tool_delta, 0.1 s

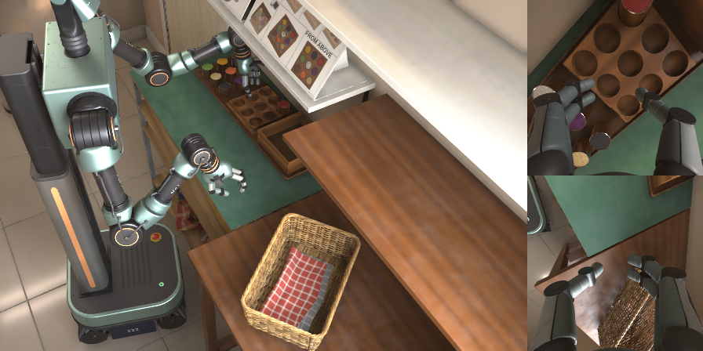R -58 1311 1073, 40 90 16, 88 -43 20, 33, tips 0 -26 145, 12 25 147, -12 25 146. L -6 1392 1646, 22 97 -6, -26 0 -97, 57, tips 0 38 145, 12 -36 146, -12 -37 146. Base. Camera 1484, 2 76 65, 100 -3 0

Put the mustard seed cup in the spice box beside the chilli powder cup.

R500500500500500500501t500500500i500500500m500500500 L471494495500500501501t500500500i500500500m500500500 B500500500
